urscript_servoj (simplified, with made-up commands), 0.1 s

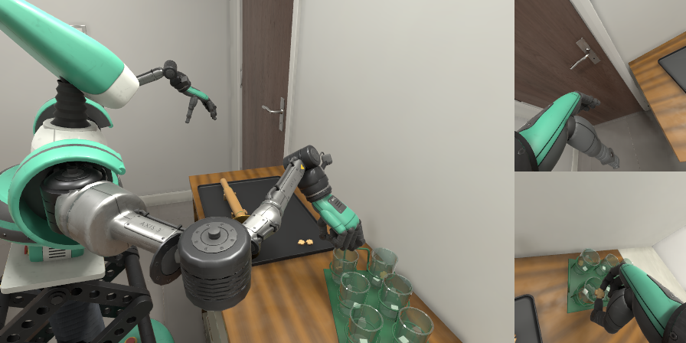R joints 98 63 -83 102 52 -101 98, 558 -367 920, 0 -1 -100, 46 -89 0, 8, tips 18 30 106, 18 62 108, 6 44 68, -10 41 60, -21 40 54. L joints 73 88 -41 109 81 -76 25, 504 416 1022, 0 0 -100, -100 -7 0, 96, tips 15 12 123, 21 -104 125, 4 -107 126, -13 -107 122, -28 -103 103. Torso joints 186. Base. Camera 117 -775 1387, 43 79 -44, 88 -47 2
right: servoj([1.7081, 1.0911, -1.4525, 1.7878, 0.9118, -1.7605, 1.7032])
right: rq_move(235)
right: set_thumb([0.018, 0.030, 0.106])
right: set_index([0.018, 0.062, 0.108])
right: set_middle([0.006, 0.044, 0.068])
right: set_ring([-0.010, 0.041, 0.060])
right: set_little([-0.021, 0.040, 0.054])
left: servoj([1.2764, 1.5388, -0.7216, 1.9084, 1.4101, -1.3259, 0.4357])
left: rq_move(0)
left: set_thumb([0.015, 0.012, 0.123])
left: set_index([0.021, -0.104, 0.125])
left: set_middle([0.004, -0.107, 0.126])
left: set_ring([-0.013, -0.107, 0.122])
left: set_little([-0.028, -0.103, 0.103])
set_torso([0.186])
set_base([0.000, 0.000, 0.0000])

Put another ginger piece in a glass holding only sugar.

right: servoj([1.7016, 1.2251, -1.4250, 1.8155, 0.9150, -1.6980, 1.5946])
right: rq_move(241)
right: set_thumb([0.017, 0.031, 0.105])
right: set_index([0.018, 0.060, 0.107])
right: set_middle([0.006, 0.043, 0.067])
right: set_little([-0.021, 0.040, 0.055])
left: set_index([0.021, -0.106, 0.124])
left: set_little([-0.028, -0.105, 0.103])
set_base([0.000, 0.000, -0.0004])
